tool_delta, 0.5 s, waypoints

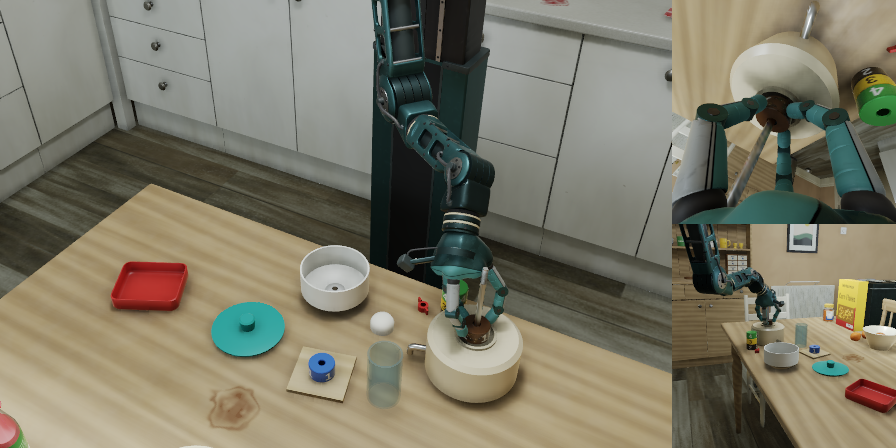R 212 900 861, 17 94 -28, 51 16 85, 35, tips 0 -32 153, 11 6 150, -29 17 153. Camera 1009, -1 63 78, 100 1 0

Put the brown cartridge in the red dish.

R490494466500500500486t500507498i498499499m508495497
